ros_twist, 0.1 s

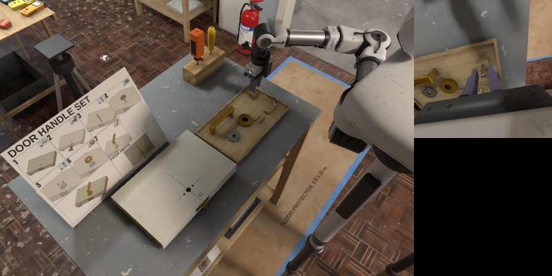R 646 -59 70, 0 0 -100, 16 -99 0, 22. Base. Camera 92 652 926, 45 -38 -81, -64 -77 0

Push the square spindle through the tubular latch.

twist: {linear: {x: 0.000, y: 0.000, z: 0.000}, angular: {x: 0.00, y: 0.00, z: 0.00}}
gripper: {position: 0.000}
cmd_vel: {linear: {x: 0.000, y: 0.000}, angular: {z: 0.00}}
